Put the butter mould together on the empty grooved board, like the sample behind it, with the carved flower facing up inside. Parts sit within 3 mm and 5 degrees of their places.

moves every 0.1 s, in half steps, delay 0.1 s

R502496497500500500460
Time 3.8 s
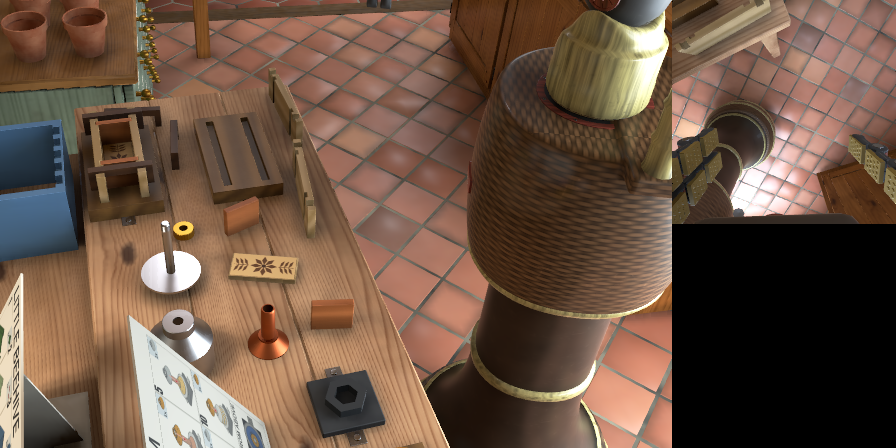C541 R529676619500600500511500599132e575530562

R495498481500500500460
R485502454500500500460
R475508425
R469510403
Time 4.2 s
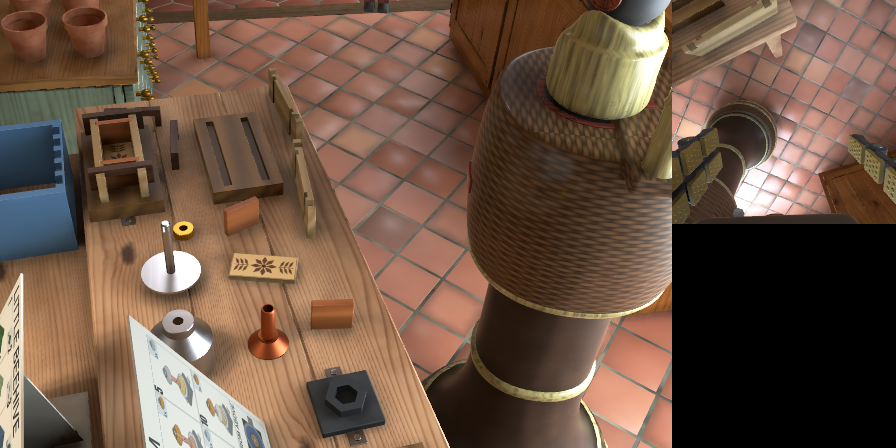C541 R527676613500600500511500599130e574530560

R465514394499498502460
R465514391499498502460
R464514395499498502463
R464514395
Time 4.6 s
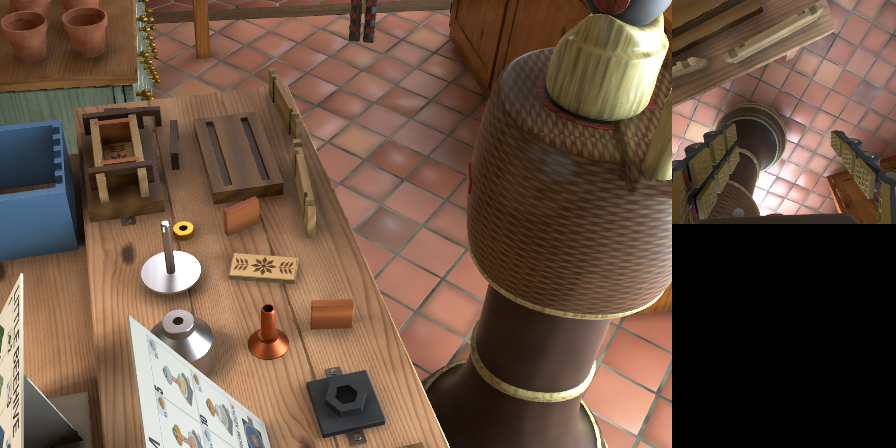C541 R518680590500600501510499599093e571528549

R465516394
R464518392
R464518392497498501500
R464518392
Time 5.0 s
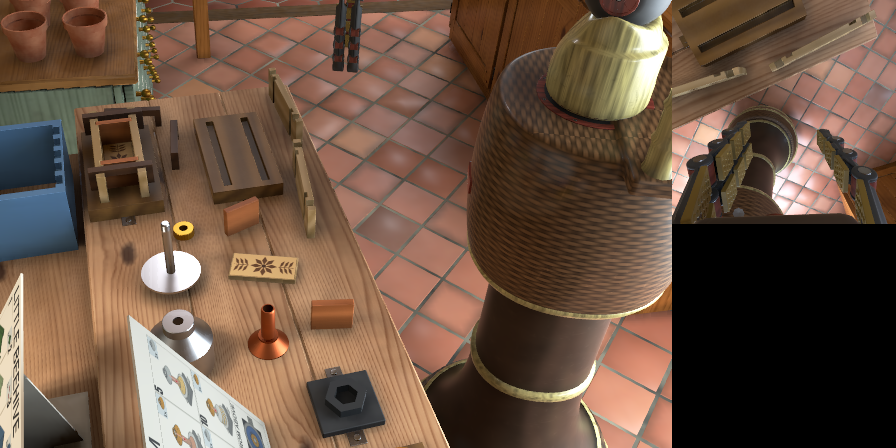C541 R511684568501600501510499600074e566529541

R464520395
R464522395
R464522395
R463522397
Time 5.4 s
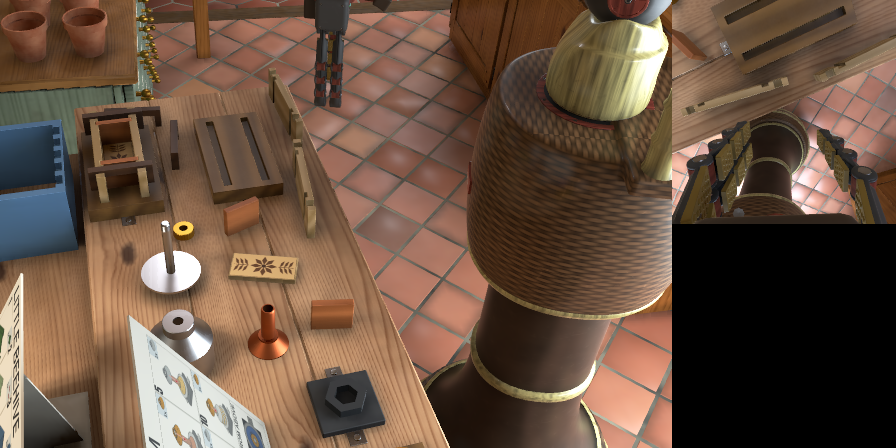C541 R503689547501600501509499600074e559531532

R463522397497498501500
R463526397
R463526397
R465530398
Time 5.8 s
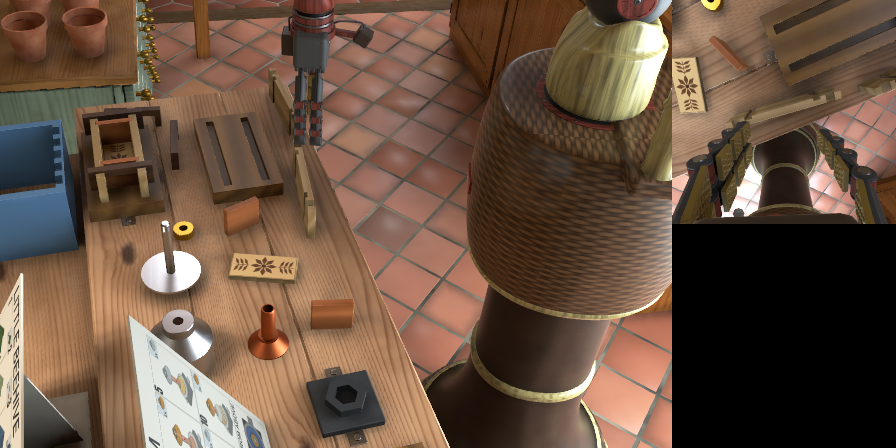C541 R495694526501600501509499600074e551536522

R464530400498498503500
R466534401
R467536403
R466542405
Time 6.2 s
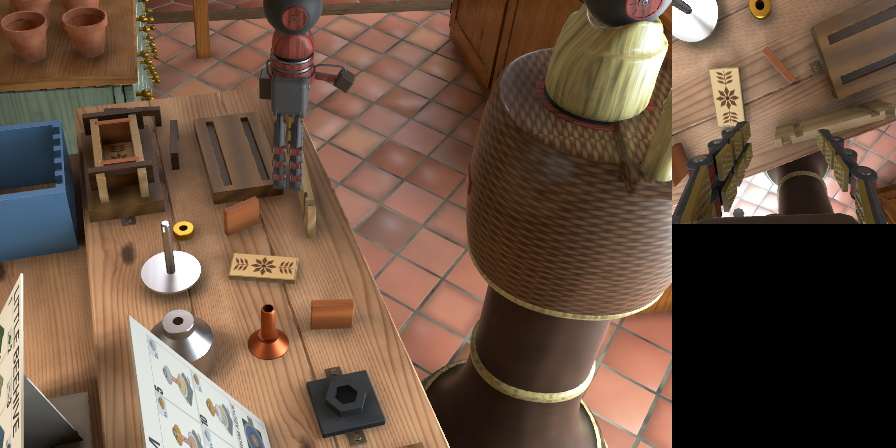C541 R489701508500600501508499600074e545540514

R466550408497498501500
R468558413
R475560432
R484558456
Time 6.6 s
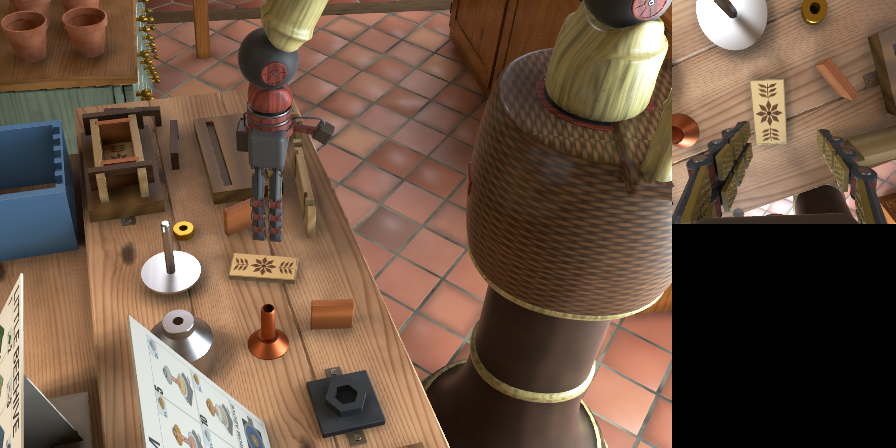C541 R482712489501600501507499600074e536550502

R495542481
R499520497
hold
hold
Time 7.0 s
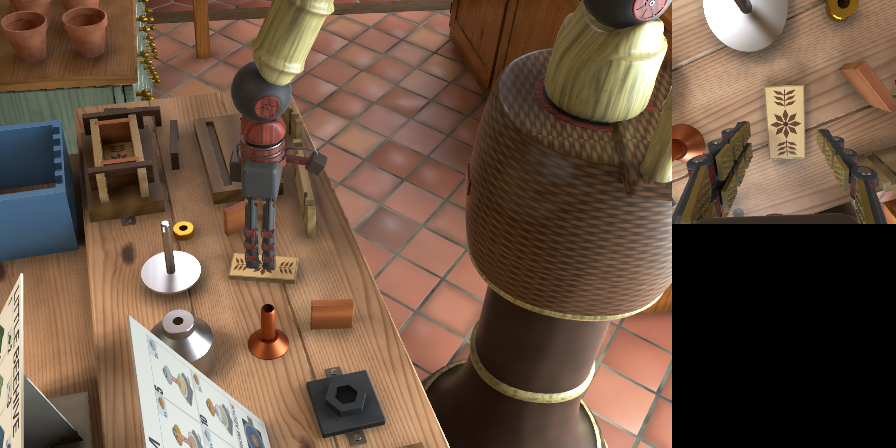C541 R480719485500600500507500600074e531558498

R502496501
hold
R500496500
R502494501
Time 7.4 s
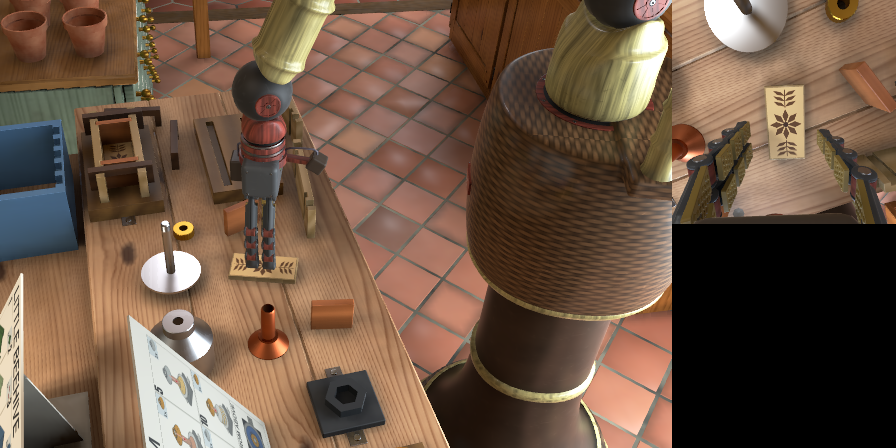C541 R480719485500600500507500600074e531558498

hold
hold
hold
R502500504
R501524505
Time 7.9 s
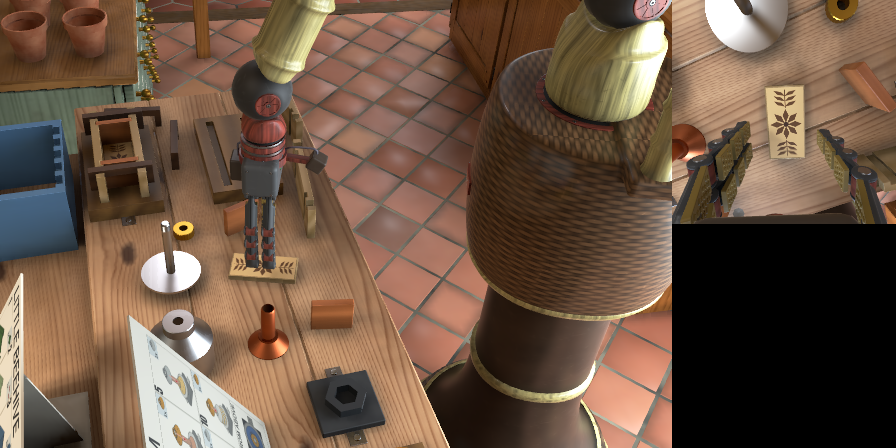C541 R480719485500600500507500600074e531558498

R500548507498500499500
R501560505
R499550502
R502528501
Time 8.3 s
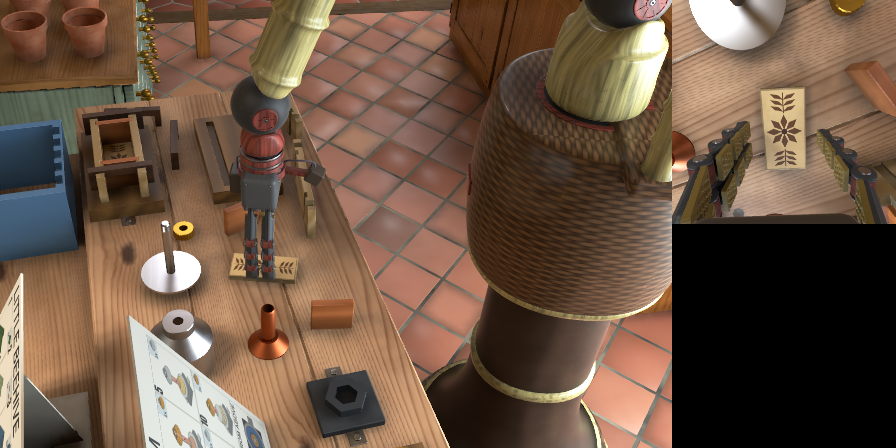C541 R480727486501600499507500600074e527564498

hold
R503496502
hold
hold
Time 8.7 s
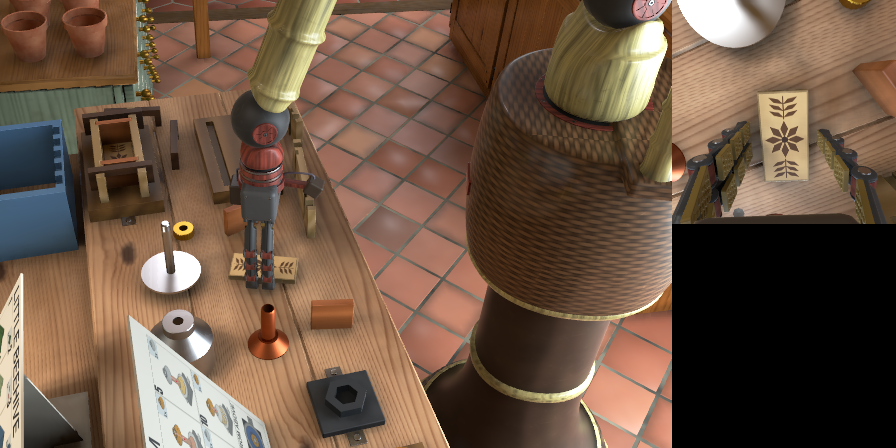C541 R480731486501600499507501600074e525567497

hold
R501496503500500500467
hold
hold
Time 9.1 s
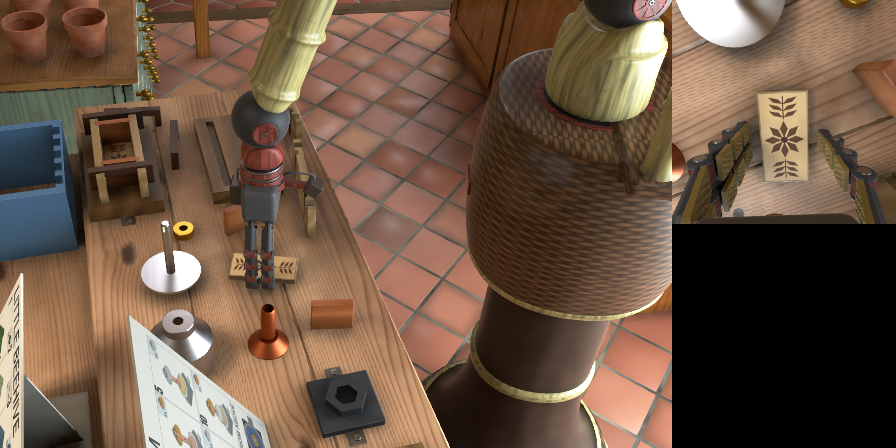C541 R480732486501600499507501600074e525567497

hold
hold
hold
hold
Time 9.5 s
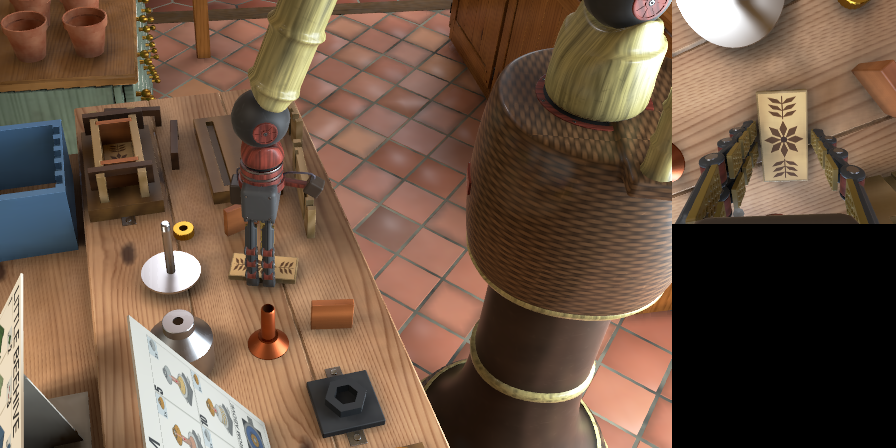C541 R480731486501600499507500600057e525567498

hold
hold
hold
R502484501500504500500
